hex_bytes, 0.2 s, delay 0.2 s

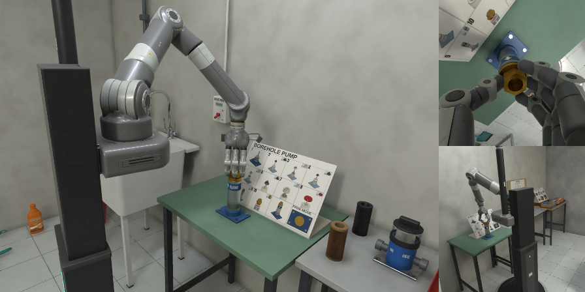R 83 457 1115, 0 99 -11, -12 -11 -99, 31, tips 0 -23 174, 30 17 176, 0 31 179, -30 18 176. Base. Camera 659, 1 30 95, 100 -4 0

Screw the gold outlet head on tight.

82280A8057E3768D88E4D800800800800800800800800800800800800800800800
